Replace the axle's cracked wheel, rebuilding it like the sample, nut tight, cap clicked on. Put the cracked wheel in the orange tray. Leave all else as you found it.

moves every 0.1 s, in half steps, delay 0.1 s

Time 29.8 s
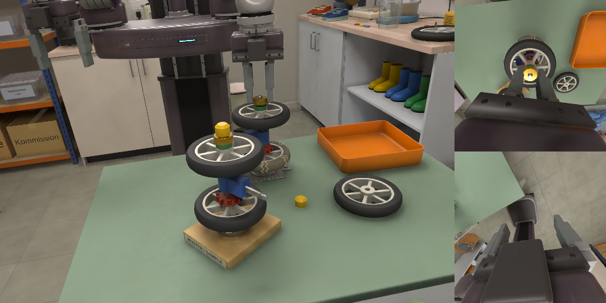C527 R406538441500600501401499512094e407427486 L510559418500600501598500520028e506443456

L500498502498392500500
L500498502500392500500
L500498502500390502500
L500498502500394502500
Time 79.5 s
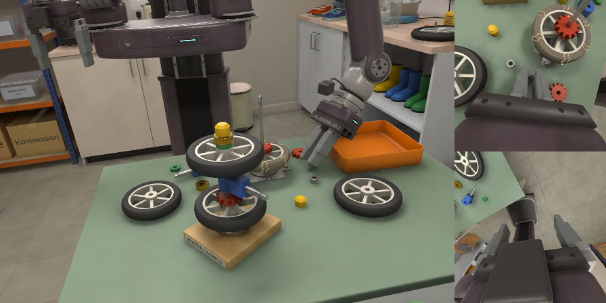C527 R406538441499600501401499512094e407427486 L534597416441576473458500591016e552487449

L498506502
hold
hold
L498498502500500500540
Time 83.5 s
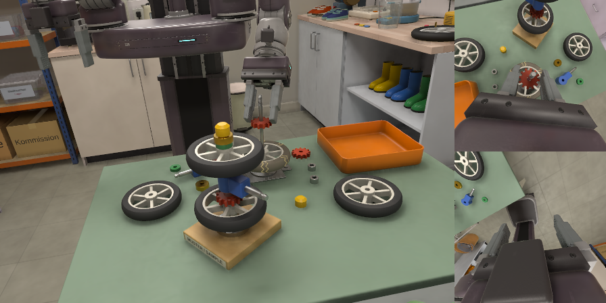C527 R406538441499600501401499512094e407427486 L509565416479577439406501534043e517452462

L498410502500500502500
L501420494
L507442483
L515476464
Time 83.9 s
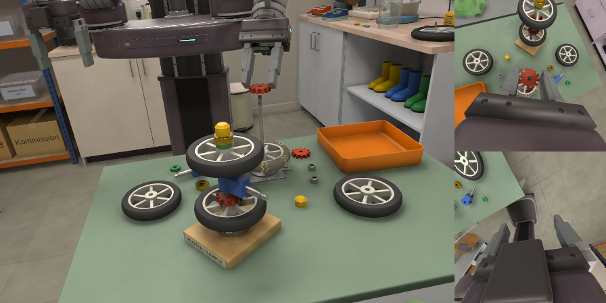C527 R406538442499600501401499512094e407427486 L509548414478576439406500534043e514439471

L525510441
L533534426500500500500
L536548422
L535554424
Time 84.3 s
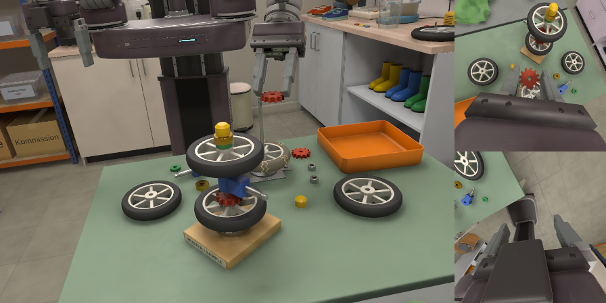C527 R406538441500600501401499512094e407427486 L516555399477577440406499535043e519446459

L533556426
L533558428
L532560430
L532564432
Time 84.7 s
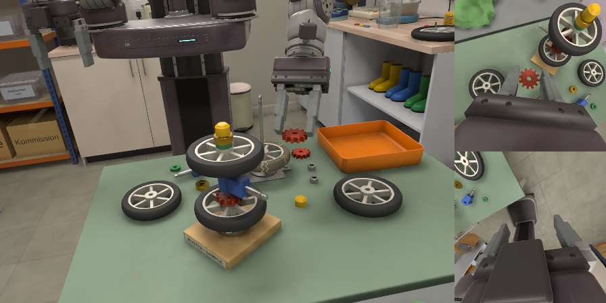C527 R406538441500600501401499512094e407427486 L523568383477577440406499535043e525461446

L530566436
L527570437
L527572441
L521570455
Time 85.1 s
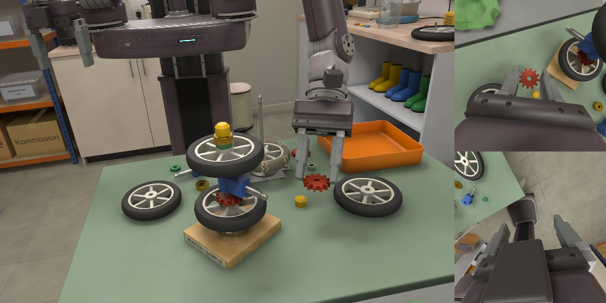C527 R406538441500600501401499512094e407427486 L529584369477577440406499535043e529479436

L514566472
L506552487
L503534496
L500520502
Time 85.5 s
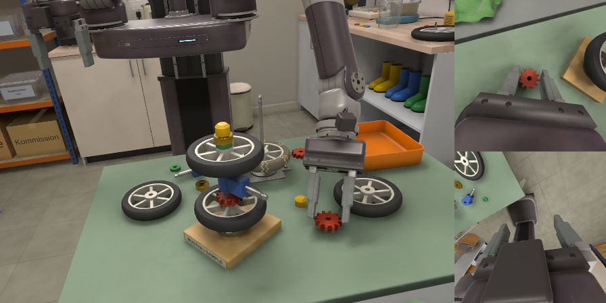C527 R406538441499600501401499512094e407427486 L531596364478577440406500534043e531492433

L497512504
L498506502
hold
hold
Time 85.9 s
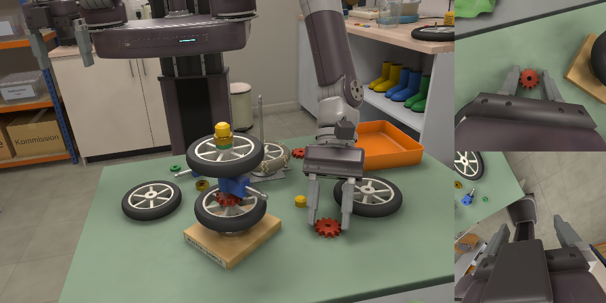C527 R406538442499600501401499512094e407427486 L531598365478576439406500534043e530494433

L497498504500500500510
hold
L500494502
L500490502
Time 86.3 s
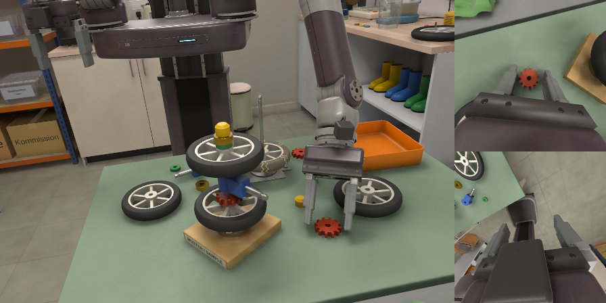C527 R406538441499600501401499512094e407427486 L531598365478576439406500534053e530493433

L498482502
L497470504
L494444515
L487422531
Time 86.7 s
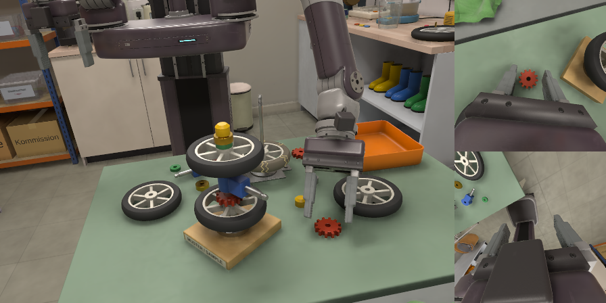C527 R406538441499600501401499512094e407427486 L531591366478576439406500534053e530487434

L479414547
L471416558
L468420566
L468426570
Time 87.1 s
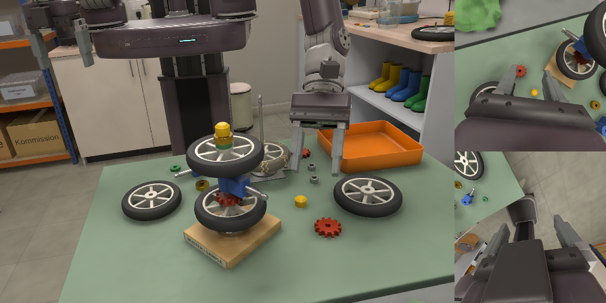C527 R406538442499600501401499512094e407427486 L526573377479576439406501534053e526467442

L467430574502502502500
L464434578
L464440582
L461448585
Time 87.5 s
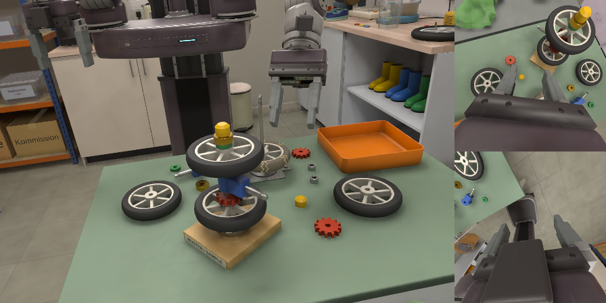C527 R406538441499600501401499512094e407427486 L519559394478576439406500534053e521451455

L459470587500504500500
L459496585e484480538
L467532572e497510506
Re500500502 L476566555e509546483
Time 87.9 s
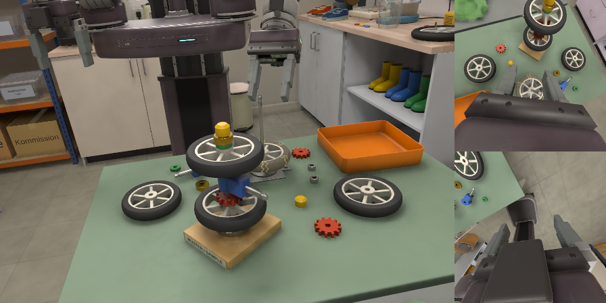C527 R406538442500600501401499512094e407427485 L511558411478576439406501535053e517447463

L487590532
L493596517
L497588510
L499572506
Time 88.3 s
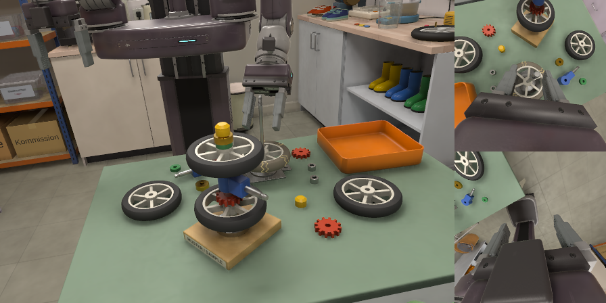C527 R406538441500600501401499512094e407427486 L509578416477576440407500536053e521464455

L499550504
L499528504
L500516502
L500510502
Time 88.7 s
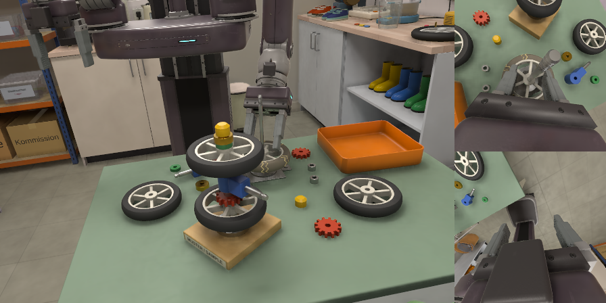C527 R406538441500600501401499512094e407427486 L509586416477576440407500536053e522472452

hold
L500500502
hold
hold
L500498502500500500460
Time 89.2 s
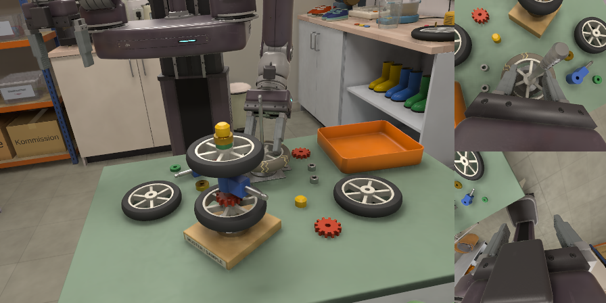C527 R406538441499600501401499512094e407427486 L509587416477576440407500536053e522473452

L500498502500500500460
L500498502500500500472
hold
L500494502
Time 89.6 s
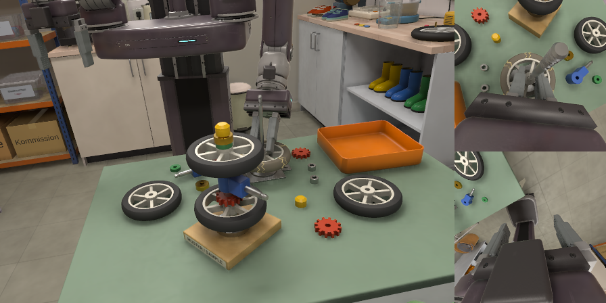C527 R406538441500600501401499512094e407427486 L509587416477576440407500536023e522473452

L500482502
L500466502
L500444502
L500424502
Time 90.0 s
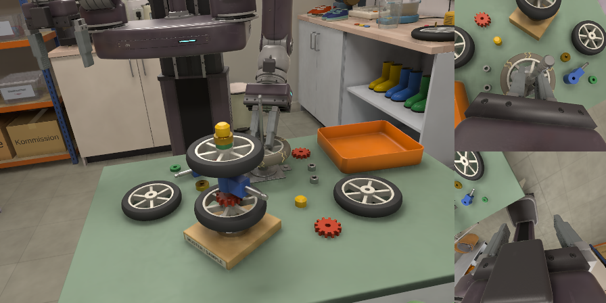C527 R406538441499600501401499512094e407427486 L509578416477577440407500535023e521466455

L500416502
L500414502
L500416502
L500414502
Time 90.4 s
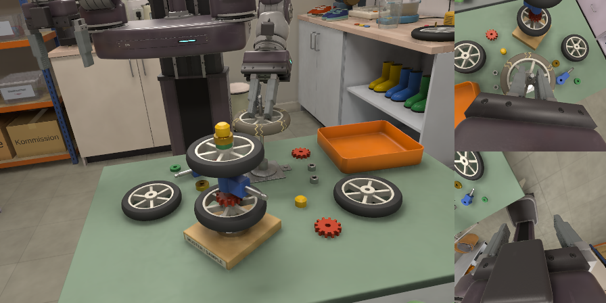C527 R406538441499600501401499512094e407427486 L509562416478577440406500535023e517449464

L500416502
L502424502
L521444507
L545468513
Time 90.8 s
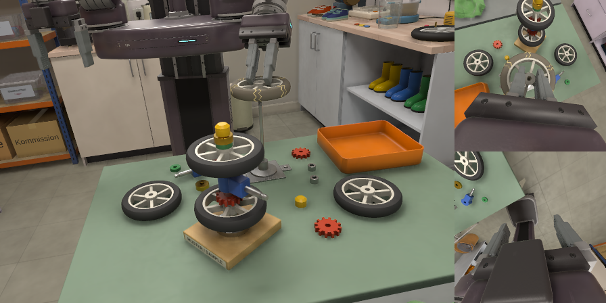C527 R406538442500600501401499512094e407427486 L511546417477577440407500535023e514437474

L572492517
L592512524
L601524525
L603528525502500498500
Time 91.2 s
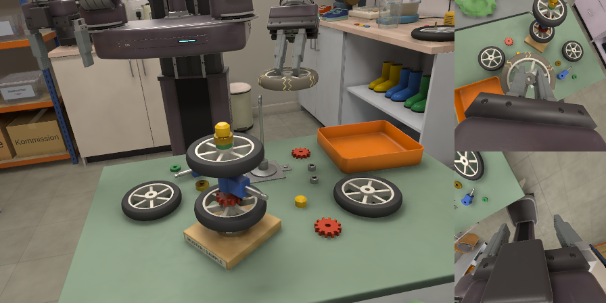C527 R406538441500600501401500512094e407427486 L529548421476576440407499536023e526439474

L601534525
L597538526
L595542526
L592548524
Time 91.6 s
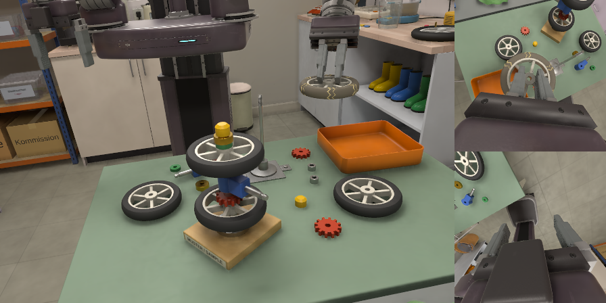C527 R406538441500600501401500512094e407427486 L550556426476577440407499536023e543447475

L586556521
L576566519
L557572514
L535572509
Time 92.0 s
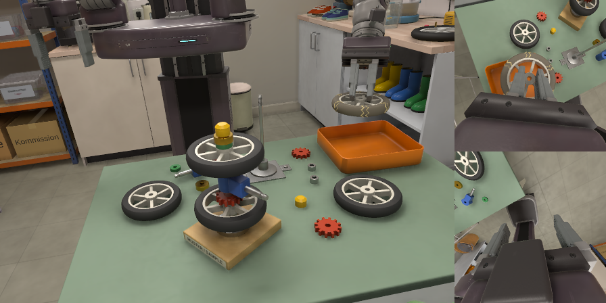C527 R406538442500600501401499512094e407427486 L566571430476576440407499536023e558461476

L517556507
L506538503
L500520502
L496510501
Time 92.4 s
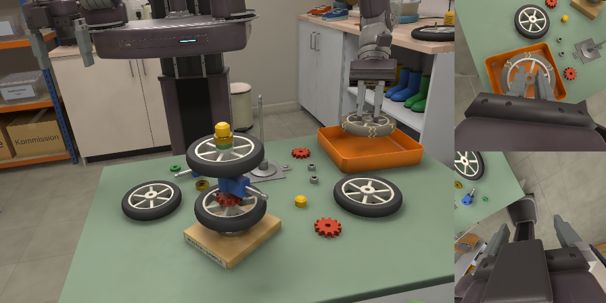C527 R406538441499600501401499512094e407427486 L569580430477577440407500536023e562470475

L498502502
hold
hold
L500514502
L498530500
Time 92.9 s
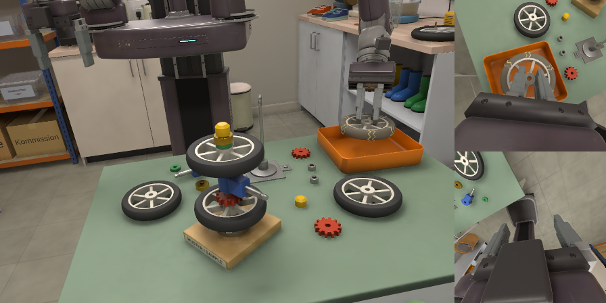C527 R406538442499600501401499512094e407427486 L569581430477577440407500536023e563472475

L498540500
L500544502
L500536502
L498524502
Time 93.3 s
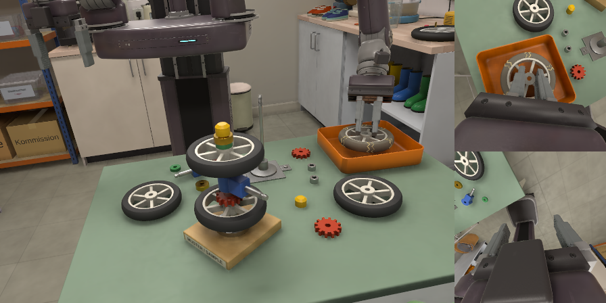C527 R406538441499600501401499512094e407427486 L569590430476577440407499536023e565480474

L498514502
L500508502
L500502502
hold
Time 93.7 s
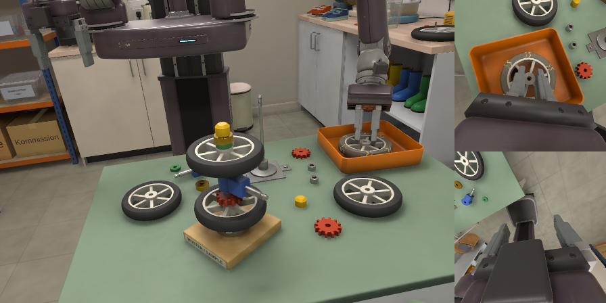C527 R406538442500600501401499512094e407427486 L569593430477576440407500536023e565482473

hold
L500500502500500500523
L500496502
L498494502
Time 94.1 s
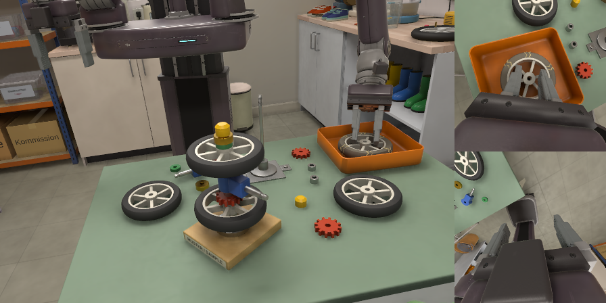C527 R406538441499600501401499512094e407427486 L569593430477576440407500536046e565482474

L498488502
L498468502
L496448497
L491452480500502500500
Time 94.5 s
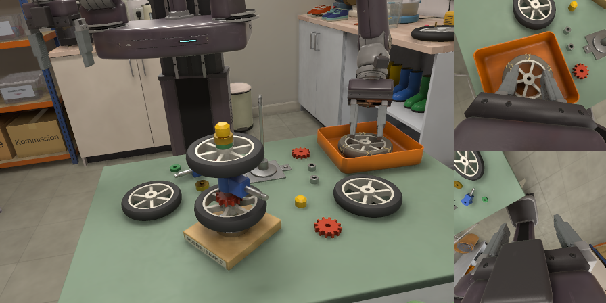C527 R406538441499600501401499512094e407427486 L569587430477577440407500536046e564476474

L484466459500504500500
L475480434500506500500
L470488417500506500500
L467494410498506500500
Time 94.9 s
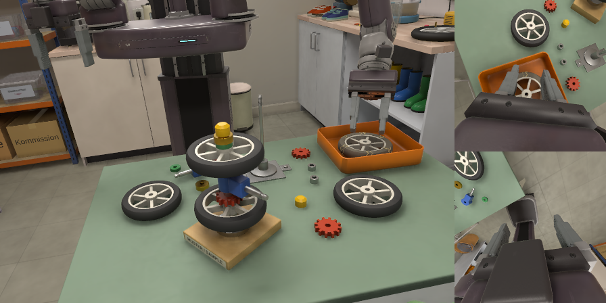C527 R406538442499600501401499512094e407427486 L564582417475577441408500539046e558473465

L465496410498508502500
L467498408498508500500
L469502411498506500500
L470506417500506500500
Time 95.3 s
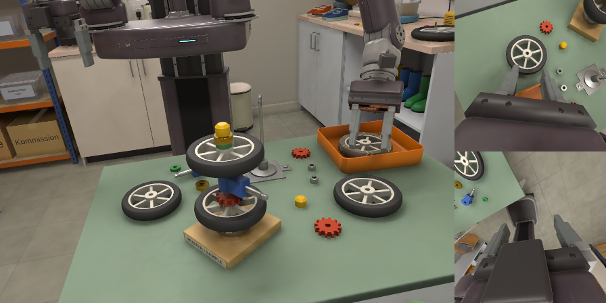C527 R406538441499600501401499512094e407427486 L557583397472577443410500544046e552476452

L474510428500506500500
L479514448
L488516472
L496514489498500500500
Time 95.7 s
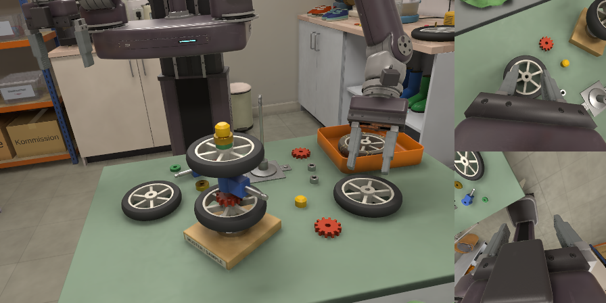C527 R406538441499600501401499512094e407427486 L553586385470577444412500547046e548482445

L498512498
L500506502
hold
hold
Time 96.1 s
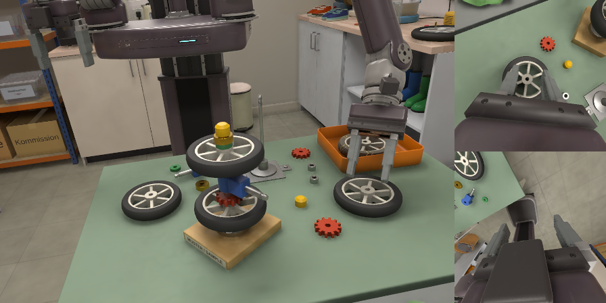C527 R406538441499600501401499512094e407427486 L553588384470577443412500547046e548484445

hold
L500508500
L502518498
L502520500
L500518500
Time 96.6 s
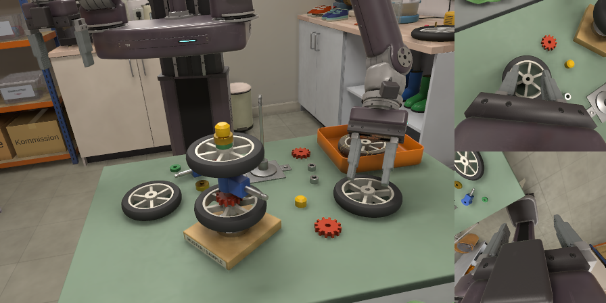C527 R406538441499600501401499512094e407427486 L554591384470577443412500547046e549488444

L498512502
L498508502
L500502502
hold
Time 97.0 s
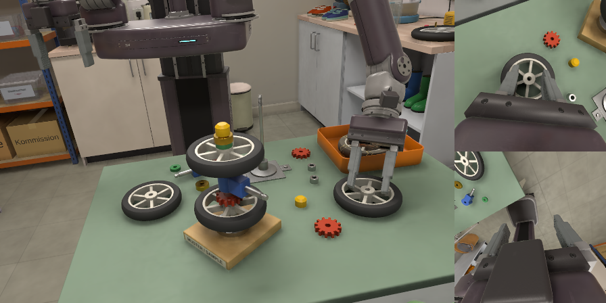C527 R406538441499600501401499512094e407427486 L554594384470577443412500547046e549490444

hold
hold
L498498502500500500464
hold
hold
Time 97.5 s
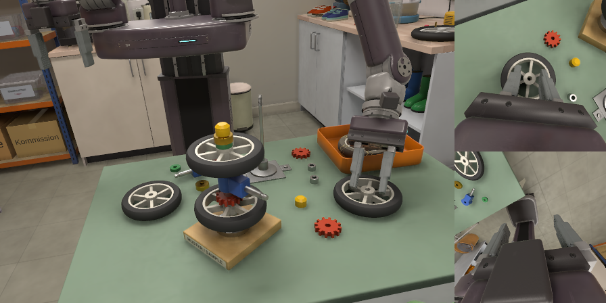C527 R406538441499600501401499512094e407427486 L554594384470577443412500547024e549490444

hold
L500490502
L498480502
L497458504
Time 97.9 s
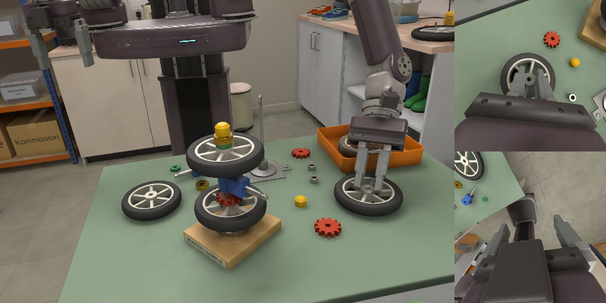C527 R406538441499600501401499512094e407427486 L554593383470577443412500547023e549488444

L493430505498498500500
L486410510
L475406519500498500500
L464410527502496500500
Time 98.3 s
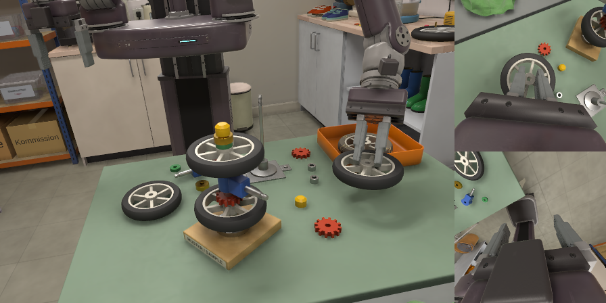C527 R406538441499600501401499512094e407427486 L551576385472576442411501545023e545472448

L453416533500496502500
Re500500502 L444424538500496502500e461418529
L439430544500496502500
L436434547500496500500
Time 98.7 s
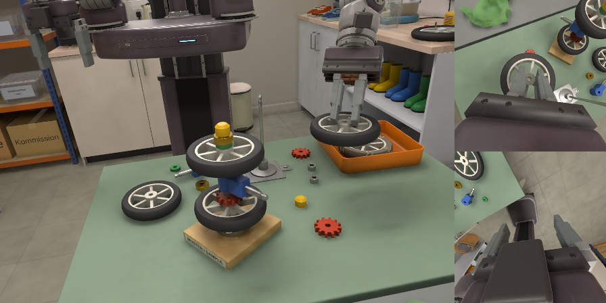C527 R406538441499600501401499512094e407427486 L540559393474576441409501541023e536454455

L432440549502496500500
L428446550502496502500
L425450554500496502500
L425456554500496502500
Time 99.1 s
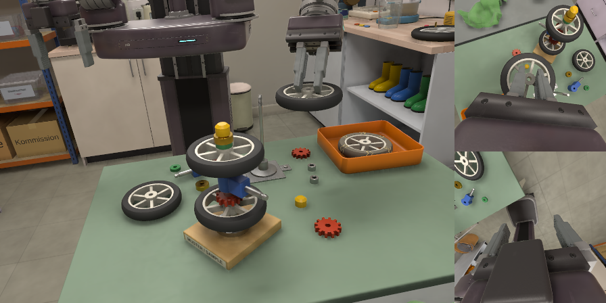C527 R406538441499600501401499512094e407427486 L526547404476577440407501538023e524441465

L423462555500496502500
L430480552
L441500544502498500500
L461516529
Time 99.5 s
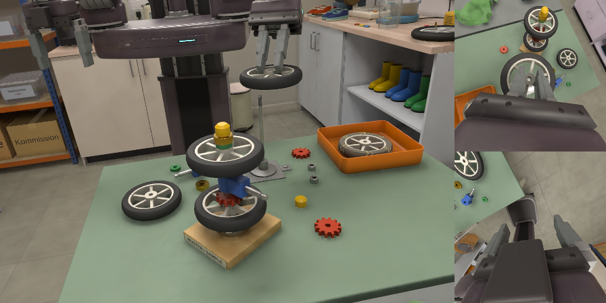C527 R406538442499600501401499512094e407427486 L510544415478577440406501535023e513435475

L482524515
L495520505500500502500
L500514502
L500508502
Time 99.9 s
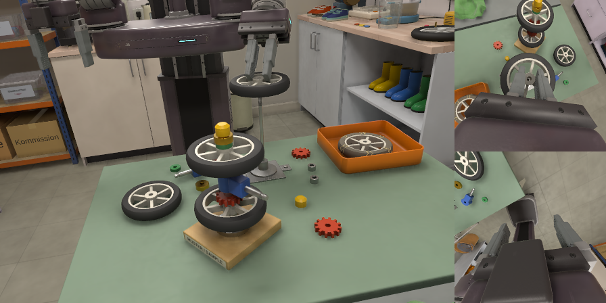C527 R406538441499600501401499512094e407427486 L509548416478577440406500535023e513438474

hold
hold
hold
L500500502
L500502500
